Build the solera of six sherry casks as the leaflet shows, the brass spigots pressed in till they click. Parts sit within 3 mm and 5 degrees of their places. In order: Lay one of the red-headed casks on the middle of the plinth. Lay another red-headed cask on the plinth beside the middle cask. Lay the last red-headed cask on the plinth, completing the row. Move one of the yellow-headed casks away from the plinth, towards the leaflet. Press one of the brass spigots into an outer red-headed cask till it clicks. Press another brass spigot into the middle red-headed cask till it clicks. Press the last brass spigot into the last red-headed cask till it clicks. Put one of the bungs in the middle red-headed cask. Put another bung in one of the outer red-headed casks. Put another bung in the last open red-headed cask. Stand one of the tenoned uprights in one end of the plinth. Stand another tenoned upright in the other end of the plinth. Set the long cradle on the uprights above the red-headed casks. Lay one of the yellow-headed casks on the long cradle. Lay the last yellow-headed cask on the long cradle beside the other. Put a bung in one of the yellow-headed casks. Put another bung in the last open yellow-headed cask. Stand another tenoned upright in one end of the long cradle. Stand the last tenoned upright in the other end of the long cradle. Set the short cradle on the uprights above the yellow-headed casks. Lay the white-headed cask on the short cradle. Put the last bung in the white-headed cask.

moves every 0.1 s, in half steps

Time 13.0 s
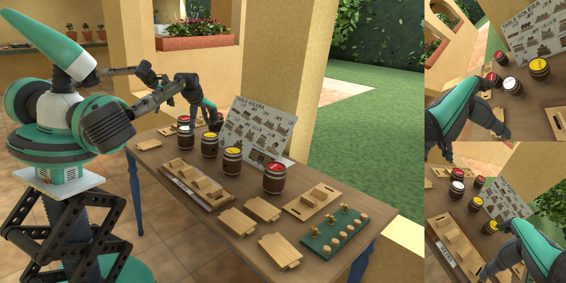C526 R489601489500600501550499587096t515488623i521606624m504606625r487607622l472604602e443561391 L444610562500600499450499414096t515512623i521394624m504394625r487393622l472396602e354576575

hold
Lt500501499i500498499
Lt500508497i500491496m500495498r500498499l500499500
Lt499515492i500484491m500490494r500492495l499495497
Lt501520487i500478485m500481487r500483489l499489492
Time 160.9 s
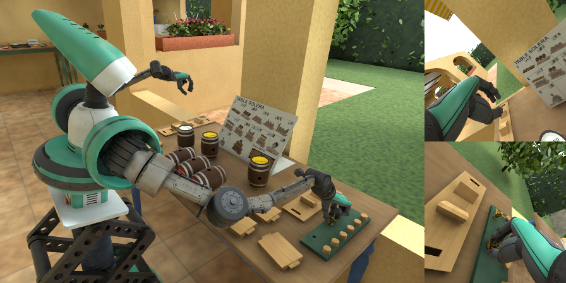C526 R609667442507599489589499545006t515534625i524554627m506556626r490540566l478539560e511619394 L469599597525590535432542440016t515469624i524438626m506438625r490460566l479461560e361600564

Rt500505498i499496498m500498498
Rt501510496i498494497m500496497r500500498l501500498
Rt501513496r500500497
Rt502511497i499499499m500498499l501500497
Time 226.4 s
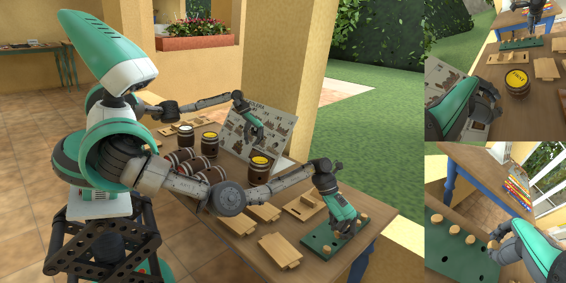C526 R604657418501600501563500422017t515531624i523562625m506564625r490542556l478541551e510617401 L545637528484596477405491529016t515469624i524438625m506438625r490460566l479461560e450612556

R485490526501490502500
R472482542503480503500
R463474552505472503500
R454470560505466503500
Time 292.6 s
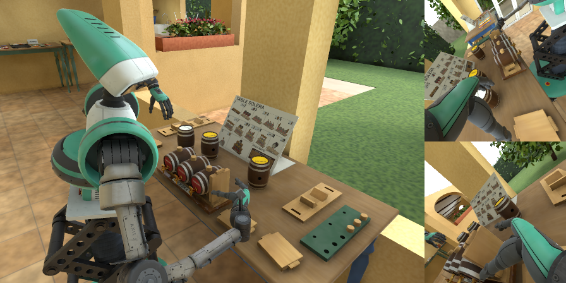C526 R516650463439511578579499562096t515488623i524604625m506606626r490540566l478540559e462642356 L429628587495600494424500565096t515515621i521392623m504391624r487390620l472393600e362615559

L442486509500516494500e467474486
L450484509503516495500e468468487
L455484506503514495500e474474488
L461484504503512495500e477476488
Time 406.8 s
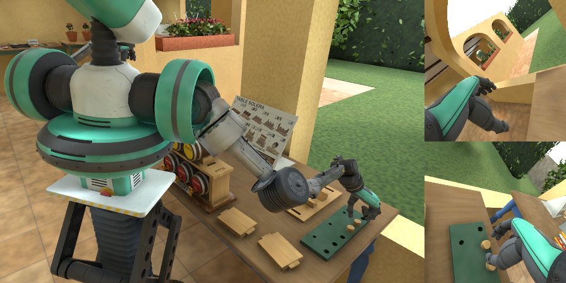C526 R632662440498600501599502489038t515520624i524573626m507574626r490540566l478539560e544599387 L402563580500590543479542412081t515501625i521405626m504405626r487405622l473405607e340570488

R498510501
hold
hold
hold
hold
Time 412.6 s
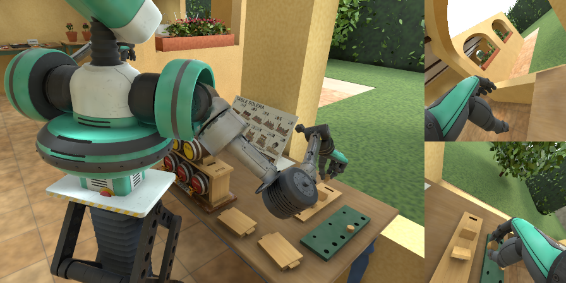C526 R605635466501600502590498544016t515529624i523560626m506561625r490543556l478542551e545594377 L402563580500590543479542412081t515501625i521405626m504405626r487405622l473405607e340570488

R424458546500462500500
R423460545500462500500
R420462545500462503500
R418462543500460503500e514482501
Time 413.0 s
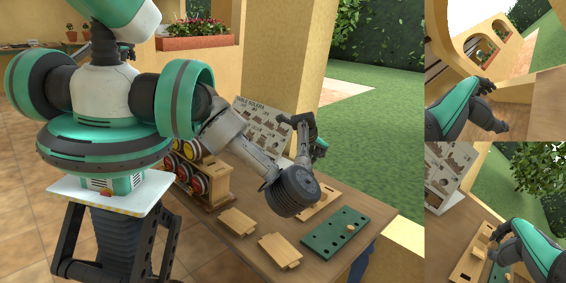C526 R589626475501600501575498567016t515529624i523560626m506561625r490543556l478542551e546592377 L402563580500590543479542412081t515501625i521405626m504405626r487405622l473405607e340570488

R419462540501460502500e515480503
R416462537500462500500
R415462536500462500500
R415464533500462503500
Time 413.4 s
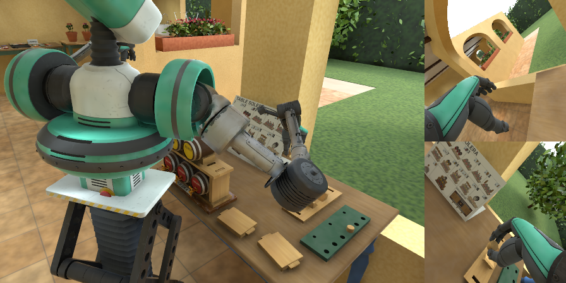C526 R571619483502600501553498585016t515529624i523560626m506561625r490543556l478542551e549588378 L402563580500590543479542412081t515501625i521405626m504405626r487405622l473405607e340570488

R414466531500462503500
R414466531501462502500
R414466528500462500500
R413466524500462500500
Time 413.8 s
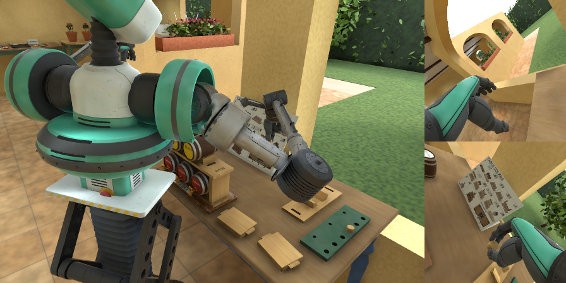C526 R553612489502600501528499596016t515529624i523560626m506561625r490543556l478542551e553584382 L402563580500590543479542412081t515501625i521405626m504405626r487405622l473405607e340570488

R413466521501462502500
R412468520500462503500
R411470518500462503500
R414470516501462502500
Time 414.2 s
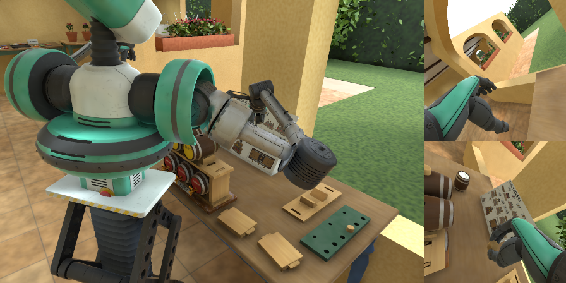C526 R535606493501600501501499600016t515529624i523560626m506561625r490543556l478542551e557580388 L402563580500590544479542412081t515501625i521405626m504405626r487405622l473405607e340570488

R414472513501462502500
R413472511500462500500
R411474510498462501500
R414476507500462503500t501509498m500497499
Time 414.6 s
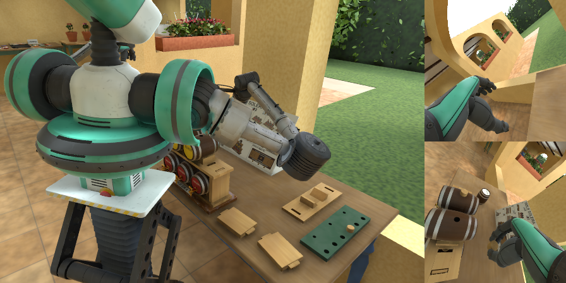C526 R516600495501600501474500597016t515529624i523560626m506561625r490543556l478542551e557581398 L402563580500590544479542412081t515501625i521405626m504405626r487405622l473405607e340570488

R415478504501462502500t501510498m500496499
R416480503501462502500t501511497
R418484499498462501500
R425492498498464501500
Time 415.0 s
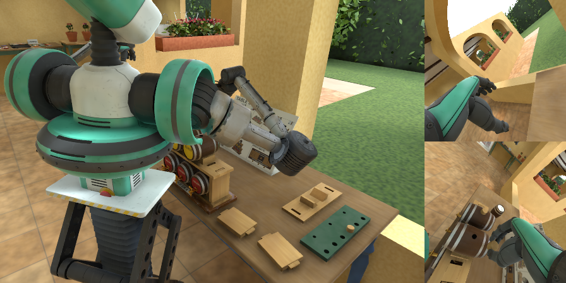C526 R499597495501600501449500586016t515529624i523560626m506562625r490543556l478542551e554586411 L402563580500590543479542412081t515501625i521405626m504405626r487405622l473405607e340570488

R435502498500468500500
R453514498501478502500
R472524498500486503500
R487526498
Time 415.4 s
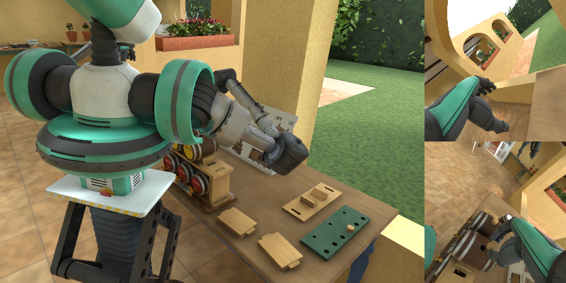C526 R490600495501600501436500577016t515529624i523560626m506562625r490543556l478542551e551589416 L402563580500590543479542412081t515501625i521405626m504405626r487405622l473405607e340570488

R497522500
R500514500
R500506500
hold
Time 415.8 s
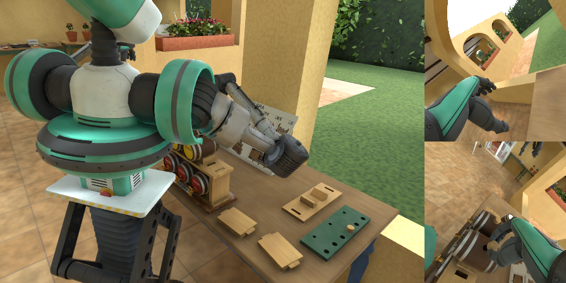C526 R490603495500600501436499577016t515529624i523560626m506562625r490543556l478542551e551590415 L402563580500590543479542412081t515501625i521405626m504405626r487405622l473405607e340570488

hold
hold
R500502497502500499500
R499504496
R498508494503500500500
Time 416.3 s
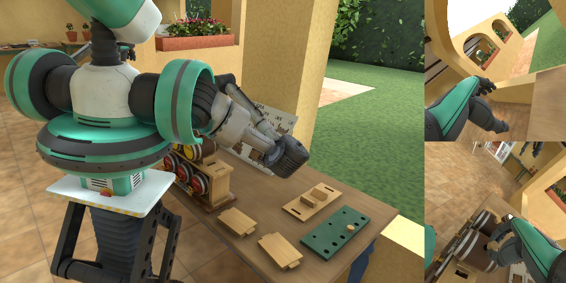C526 R490603494501600502436499577016t515529624i523560626m506562625r490543556l478542551e551590414 L402563580500590543479542412081t515501625i521405626m504405626r487405622l473405607e340570488

R498510494
R498510494501500502500
R499512496501500502500
R499510498
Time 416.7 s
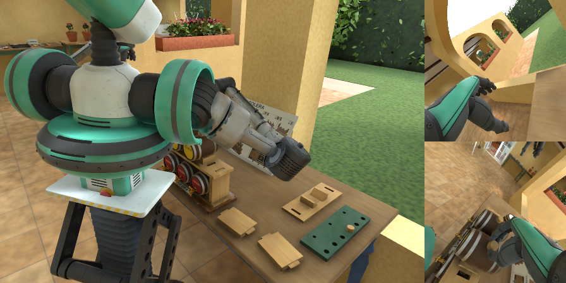C526 R490606493500600503437498577016t515529624i523560626m506562625r490543556l478542551e551591411 L402563580500590543479542412081t515501625i521405626m504405626r487405622l473405607e340570488

R500508500
hold
R500502500
R500500500
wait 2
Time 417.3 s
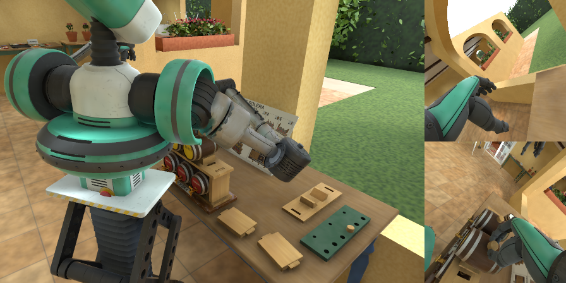C526 R490607494500600503437497577016t515529624i523560626m506562625r490543556l478542551e551591411 L402563580500590543479542412081t515501625i521405626m504405626r487405622l473405607e340570488

R500504500
R500508500
R500510500
R500508500t501508498i499494498m500497499
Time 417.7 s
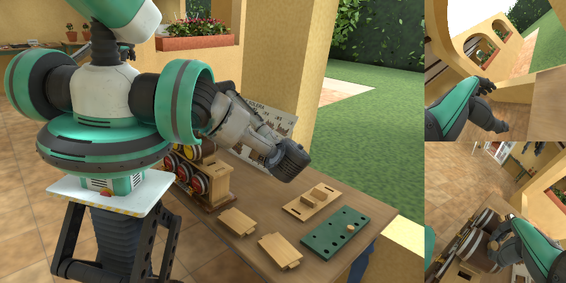C526 R490608494500600503436498577016t515529624i523560626m506562625r490543556l478542551e551591410 L402563580500590543479542412081t515501625i521405626m504405626r487405622l473405607e340570488

Rt500503499i500498499m500499499
Rt500499500i500501500m500501500
Rt500499500i500502500m500502500
Rt500498500i500502500m500502500
Rt500498500i500503500m500503500
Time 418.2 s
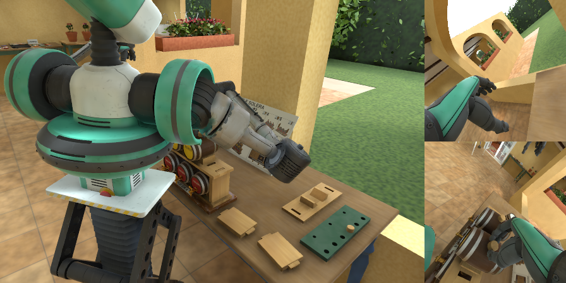C526 R490609494500600503436498577020t515527624i524562626m506563625r490543556l478542551e551591410 L402563580500590543479542412081t515501625i521405626m504405626r487405622l473405607e340570488

Rt500494500i500507500m500506500r500499501l500499501
Rt500494500i500510500m500508500r500500503
Rt500496500r500499504l501499503
Rr500499503l501498506
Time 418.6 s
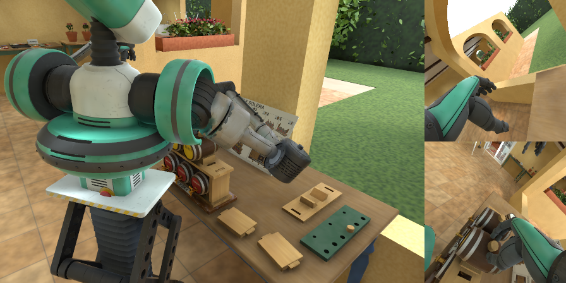C526 R490609494500600503437497577034t515521624i524571626m506571625r490542559l478541553e551591410 L402563580500590543479542412081t515501625i521405626m504405626r487405622l473405607e340570488

Rr501497504
Rr500498504l500500503
R500498500l501500502
Rr500500502
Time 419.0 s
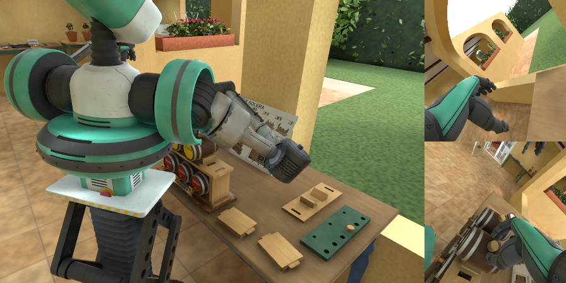C526 R490608494500600503437497577036t514521624i524572626m506572625r490540564l478540558e551591410 L402563580500590543479542412081t515501625i521405626m504405626r487405622l473405607e340570488

Rr500500502
Rr500500502l500500501
R500498500
R502496499
R500492497
R500486497
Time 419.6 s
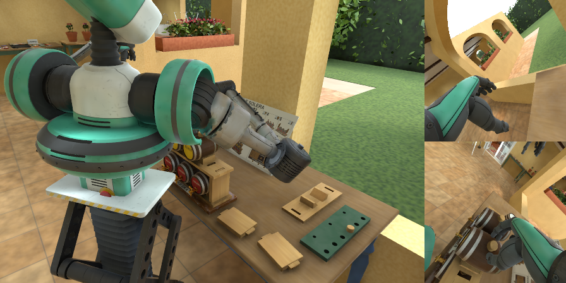C526 R490608494500600503437497577036t514521624i524572626m506572625r490540566l478539560e551591410 L402563580500590543479542412081t515501625i521405626m504405626r487405622l473405607e340570488

R500478497
R503472497
R503468497
R502472499
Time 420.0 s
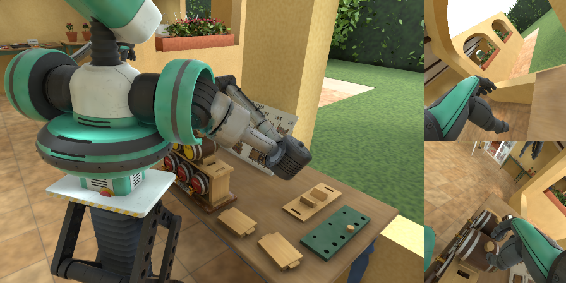C526 R490602493500600503436497577036t514521624i524572626m506572625r490540566l478539560e552590412 L402563580500590543479542412081t515501625i521405626m504405626r487405622l473405607e340570488

R500480497
R499488498
hold
hold
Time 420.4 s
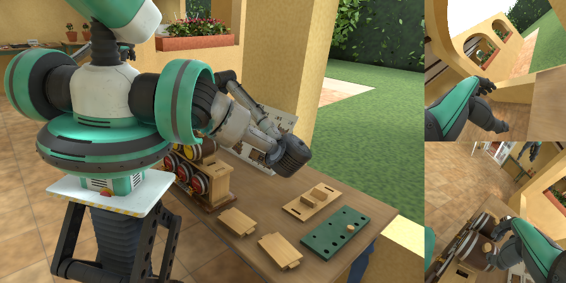C526 R490599493500600503437497577036t514521624i524572626m506572625r490540566l478539560e552589413 L402563580500590543479542412081t515501625i521405626m504405626r487405622l473405607e340570488

hold
R501474502
R500450503
R498436504501500502500
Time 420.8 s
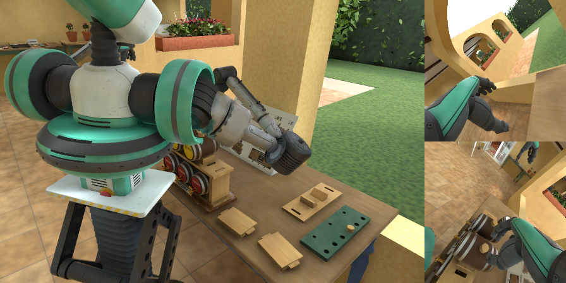C526 R490595493500600503436497577036t515521624i524572626m506572625r490540566l478539560e552588416 L402563580500590543479542412081t515501625i521405626m504405626r487405622l473405607e340570488

R498442504
R498462501
hold
hold
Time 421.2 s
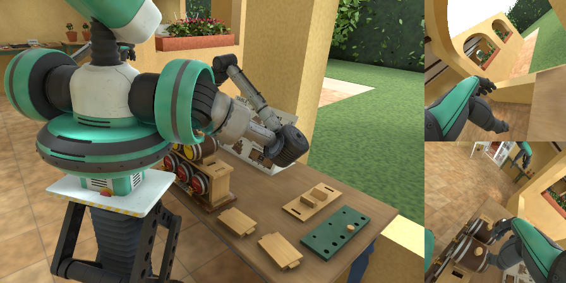C526 R490587493499600504436497577036t515521624i524572626m506572625r490540566l478539560e552586421 L402563580500590543479542412081t515501625i521405626m504405626r487405622l473405607e340570488

hold
B500501497
B501506488
B501514475
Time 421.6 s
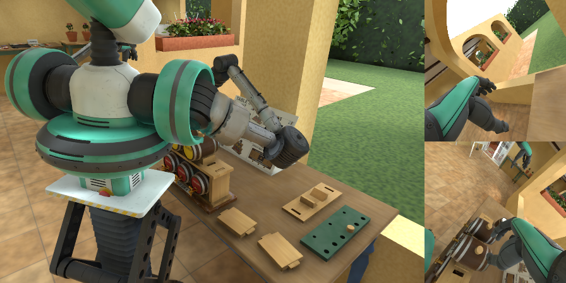C526 R491587492499600504438496579036t515521624i524572626m506572625r490540566l478539560e551586419 L405563581500590544477543413081t515501625i521405626m504405626r487405622l473405607e340570489

B502522461
R494498502 B503529449
B504534438
B504538430
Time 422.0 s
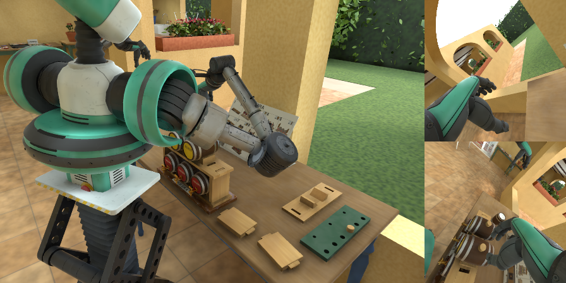C526 R490587488500600504451497587036t515521624i524572626m506572625r490540566l478539560e541586408 L419563589507590543464543417081t515501625i521405626m504405626r487405622l473405607e342570506

B505541425
B505543422
B505543421
B505542424
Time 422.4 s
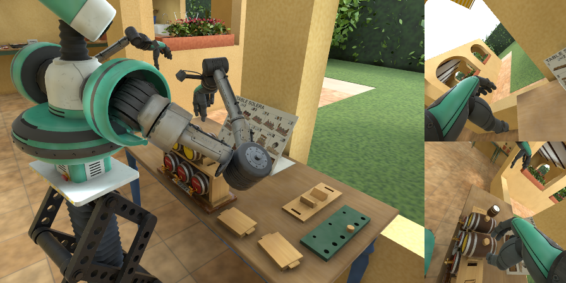C526 R490587482501600504472497596036t515521624i524572626m506572625r490540566l478539560e522586392 L443563596517590540446542427081t515501625i521405626m504405626r487405622l473405607e349570533

B505539430
B504534437
B503529447
B502522459
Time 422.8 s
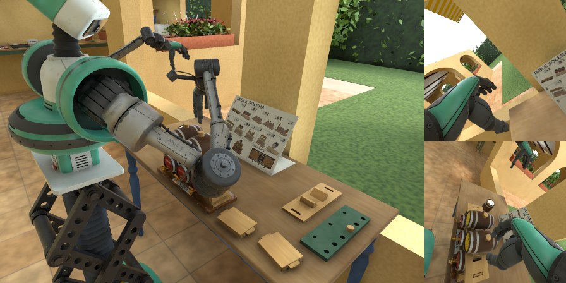C526 R489587478501600503489497599036t515521624i524572626m506572625r490540566l478539560e503586383 L462563599523590537434542437081t515501625i521405626m504405626r487405622l473405607e359570553

B501515473
B500507487
hold
hold
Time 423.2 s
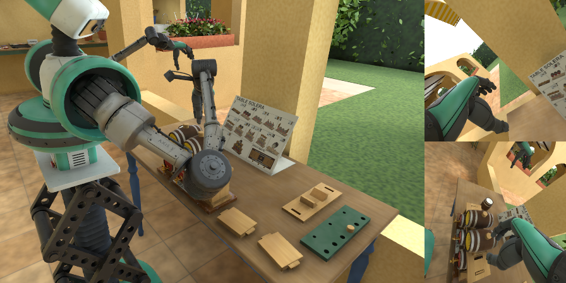C526 R489587477501600503492497600036t515521624i524572626m506572625r490540566l478539560e498586381 L466563598525590536432542440081t515501625i521405626m504405626r487405622l473405607e363570558

hold
hold
hold
R506508498500504500500t500496500i500504500m500505500
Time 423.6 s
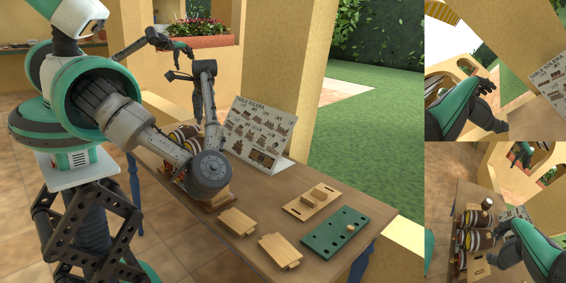C526 R489587477501600503492497600036t515521624i524572626m506572625r490540566l478539560e498586382 L466563598525590536432542440081t515501625i521405626m504405626r487405622l473405607e363570558

R519518492500510500500t500490500i500510500m500510500
R536536480499518498500t500485500i500515500m500515500
R548550470499524498500t501482500i500517500m500517500
R560560459500528497500t501482500i500518499m500518500
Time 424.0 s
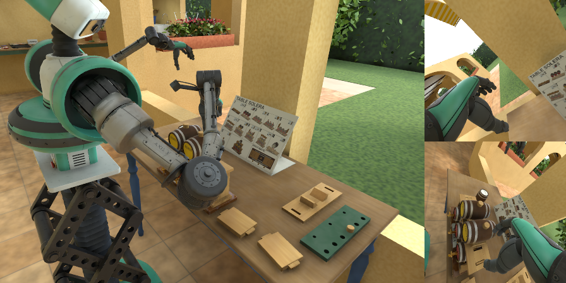C526 R497595472502600503506497600070t515504624i524590626m506590626r490540566l478539560e495586374 L466563598525590536432542440081t515501625i521405626m504405626r487405622l473405607e363570558

R565566453499530496500t500482499i500517499m500518500
R567568449499530496500t500487499i500513499m500513500
R565568447497528497500t500492499
R567568446496528495500
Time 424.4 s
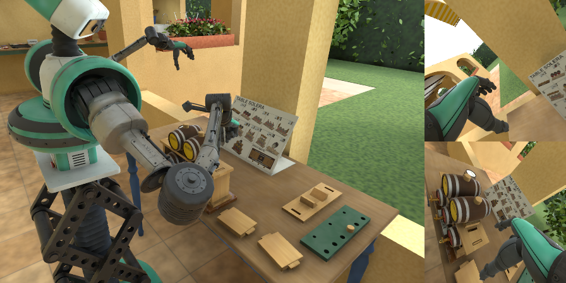C526 R511609462504600501527498596096t515488623i524604625m507605626r490540566l478539560e488581358 L466563598525590536432542440081t515501625i521405626m504405626r487405622l473405607e363570558

R566568444496530495500e470482455
R564566443499530496500e468490462
R563566441499530496500
R562566440496528495500
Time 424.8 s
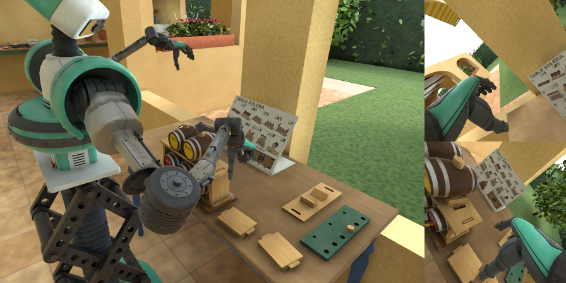C526 R525623450507600499547498588096t515488623i524604625m507605626r490540566l478539560e482578350 L466563598525590536432542440081t515501625i521405626m504405626r487405622l473405607e363570558

R562566440496528495500
R560564438497530497500
R559564437499530496500
R558564435499528496500
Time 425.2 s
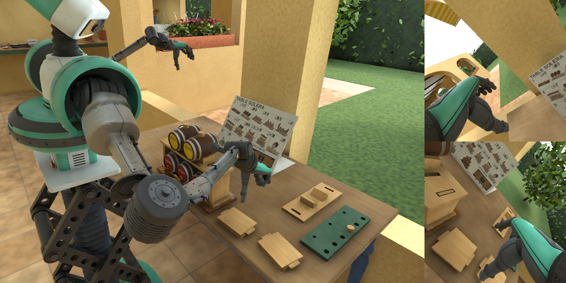C526 R537637437508600496564498577096t515488623i524604625m507605626r490540566l478539560e476581347 L466563598525590536432542440081t515501625i521405626m504405626r487405622l473405607e363570558

R556564434496528495500
R556564434496530495500
R554564433497530497500
R552564435497528497500
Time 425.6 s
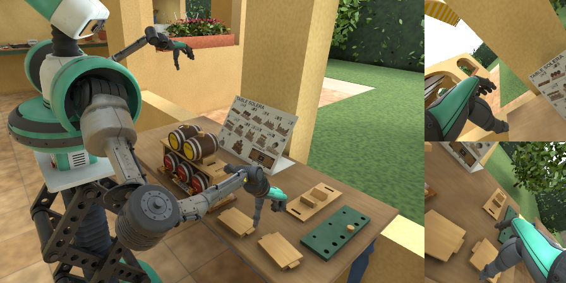C526 R549650422508599492579498562096t515488623i524604625m507605626r490540566l478539560e472586347 L466563598525590536432542440081t515501625i521405626m504405626r487405622l473405607e363570558

R549562437497526497500
R538558449499520496500
R526554465499514496500
R514542483499508498500
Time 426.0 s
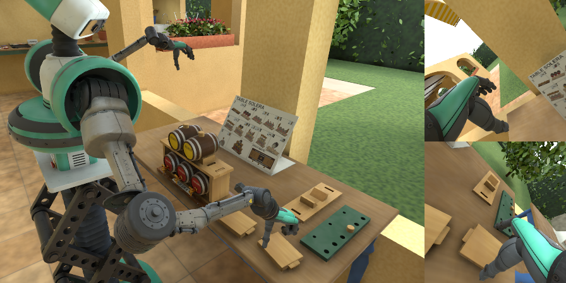C526 R556662413509599491586497551096t515488623i524604625m507605626r490540566l478539560e469592350 L466563598525590536432542440081t515501625i521405626m504405626r487405622l473405607e363570558

R506528495499504498500
R500516500
R498508501
hold
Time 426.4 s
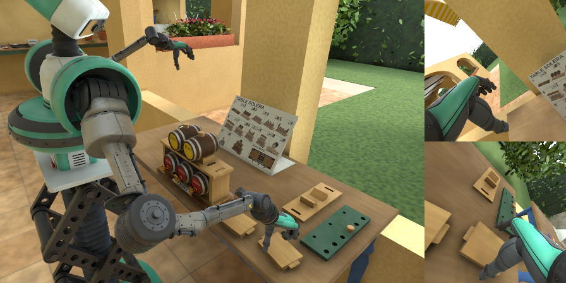C526 R557666413509599490586497550096t515488623i524604625m507605626r490540566l478539560e469595352 L466563598525590536432542440081t515501625i521405626m504405626r487405622l473405607e363570558

hold
hold
R502506499
R502512499
R502520499502500499500
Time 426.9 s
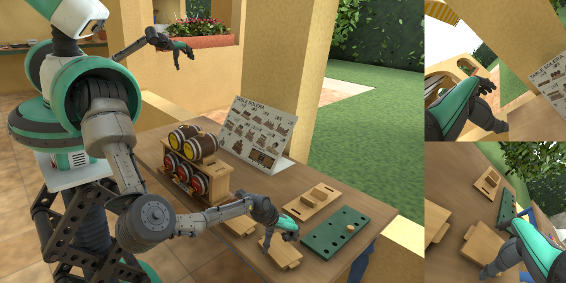C526 R557667412510599490586497550096t515488623i524604625m507605626r490540566l478539560e469595353 L466563598525590536432542440081t515501625i521405626m504405626r487405622l473405607e363570558

R503526497
R503524497
R502516499
R500512500
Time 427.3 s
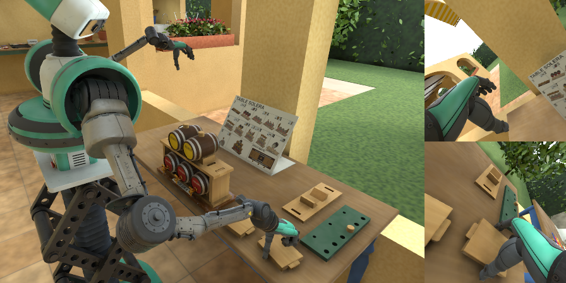C526 R557672412510599491586496550096t515488623i524604625m507605626r490540566l478539560e469597354 L466563598525590536432542440081t515501625i521405626m504405626r487405622l473405607e363570558

R500508500
hold
hold
Rt500507502i500498501m500498500
Rt500513501i500492500m500492499
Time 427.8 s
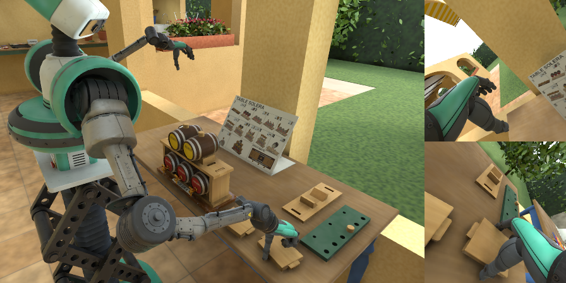C526 R557673412510599491586496550096t515489623i524603625m507605626r490540566l478539560e468598355 L466563598525590536432542440081t515501625i521405626m504405626r487405622l473405607e363570558

Rt500514501i500489500m500489500
Rt500507500i500494500m500488500
Rt500505501i500499501m500499500
Rt500518503i499494503m500495501r500501498l501500498
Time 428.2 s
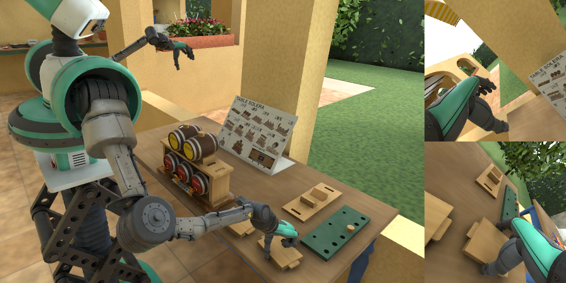C526 R557673412510599490586496550087t515496624i524598625m507598625r490540566l478539560e468598355 L466563598525590536432542440081t515501625i521405626m504405626r487405622l473405607e363570558

Rt501532502i499487503m500489501r500500497
Rt501534500i499483502m499486500l501500497
Ri499481502m499484500r500500497
Rm499484499r500500497l501500498
Rm500484499l500500498
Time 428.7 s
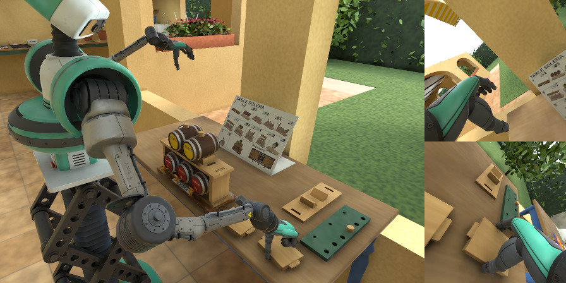C526 R557673412510599491586496550085t515499625i524598626m506598626r490540561l479539556e468598355 L466563598525590536432542440081t515501625i521405626m504405626r487405622l473405607e363570558

Rr500500497l500500498
hold
Rr500501497l500501498
R500496500
R500490500
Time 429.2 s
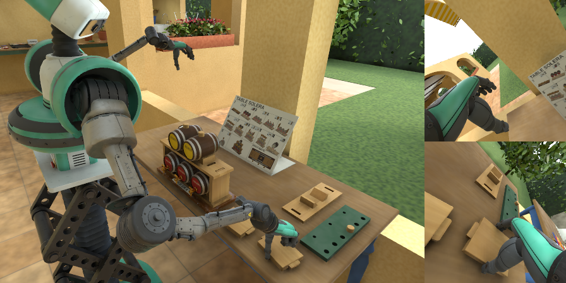C526 R557672412510599490586496550085t515498625i524598626m507598626r490541558l478540553e468598355 L466563598525590536432542440081t515501625i521405626m504405626r487405622l473405607e363570558

R500480500t502532500r500501499l500501498
R500472500
R497464500
R499460498r499501499l500501499
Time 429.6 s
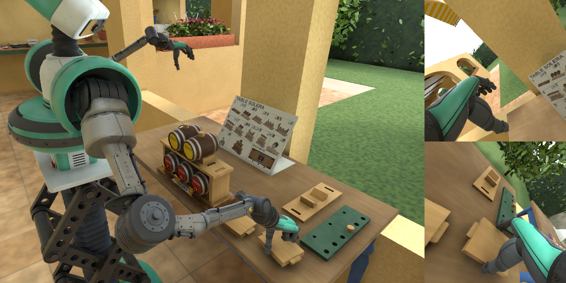C526 R557666412510599491586496550085t515498625i524598626m507598625r490541557l478541551e469595353 L466563598525590536432542440081t515501625i521405626m504405626r487405622l473405607e363570558

R500464500
R500472500
R500482500
R500490500
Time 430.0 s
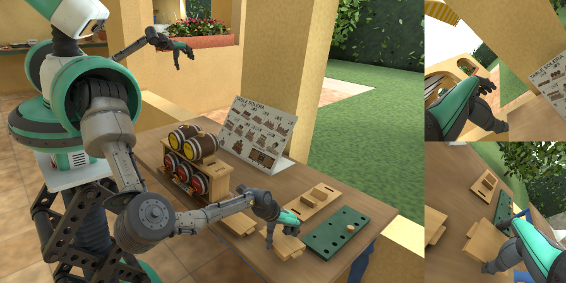C526 R557662412510599491586496550085t515498625i524598626m507598625r490542556l478542551e469593351 L466563598525590536432542440081t515501625i521405626m504405626r487405622l473405607e363570558

R500498500501500502500
R500498500
hold
hold
hold
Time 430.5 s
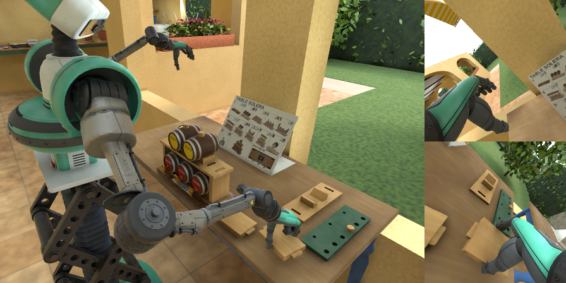C526 R557661412510599491586496550085t515498625i524598626m507598625r490542556l478542551e469592351 L466563598525590536432542440081t515501625i521405626m504405626r487405622l473405607e363570558

R495488510504500502500
R490472519508500504500
R480452532516500510500
R471438543521500516500
